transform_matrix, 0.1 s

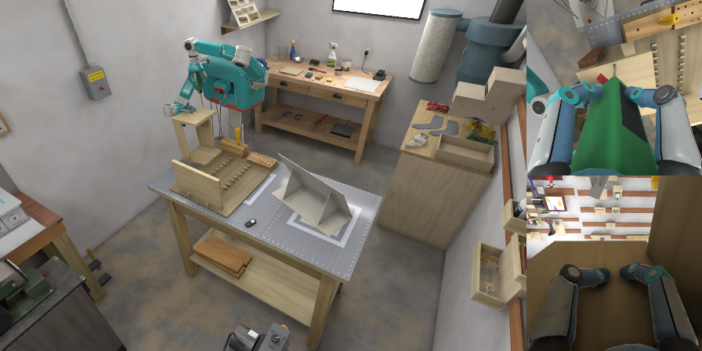R 444 62 1254, -13 98 14, -70 -20 69, 21, tips 0 -16 120, 17 0 122, 0 19 123, -19 0 122. L 381 75 1428, 2 7 -100, -57 82 5, 35, tips 0 25 122, 25 0 122, 0 -24 121, -23 0 121. Base. Camera 1525 1389 2123, -62 -46 -63, -59 81 0
right matrix: -0.705 -0.697 -0.132 0.444 0.010 -0.196 0.981 0.062 -0.709 0.690 0.145 1.254; gripper: 0.021; thumb: 0.000 -0.016 0.120; index: 0.017 0.000 0.122; middle: 0.000 0.019 0.123; ring: -0.019 0.000 0.122
left matrix: -0.823 -0.567 0.018 0.381 -0.565 0.822 0.073 0.075 -0.056 0.050 -0.997 1.428; gripper: 0.035; thumb: 0.000 0.025 0.122; index: 0.025 0.000 0.122; middle: 0.000 -0.024 0.121; ring: -0.023 0.000 0.121
base: 0.000 0.000 0.000

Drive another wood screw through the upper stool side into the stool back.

right matrix: -0.710 -0.692 -0.131 0.444 -0.005 -0.181 0.983 0.062 -0.705 0.698 0.126 1.246; gripper: 0.006; thumb: 0.000 0.012 0.099; index: -0.022 0.002 0.086; middle: 0.000 -0.023 0.084; ring: 0.022 0.000 0.085
left matrix: -0.824 -0.567 0.018 0.382 -0.564 0.822 0.073 0.075 -0.056 0.050 -0.997 1.428; gripper: 0.020; thumb: 0.000 -0.006 0.101; index: -0.018 0.001 0.085; middle: 0.003 0.015 0.092; ring: 0.016 0.002 0.092
